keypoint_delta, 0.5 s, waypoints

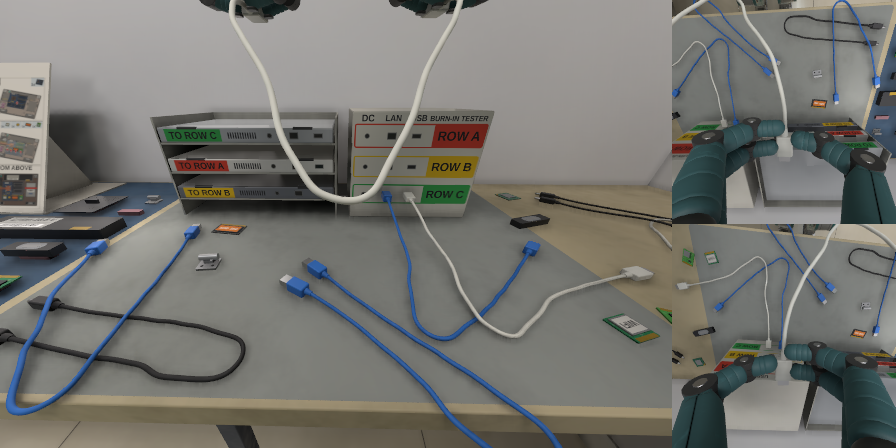R 92 -71 270, -2 100 7, -99 -2 -12, 9, tips 0 -15 129, 12 8 130, -12 13 131. L -77 -69 273, 3 100 6, -99 2 11, 8, tips 0 15 129, 12 -7 130, -12 -13 131. Base. Head 0 29. Camera 197, 0 48 88, 100 0 0

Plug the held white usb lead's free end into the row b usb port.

R536649529491499504508499508t500511494i500492496m500490495 L551685529503499503487500507t500489493i500509495m500511495 B500500500 E499500
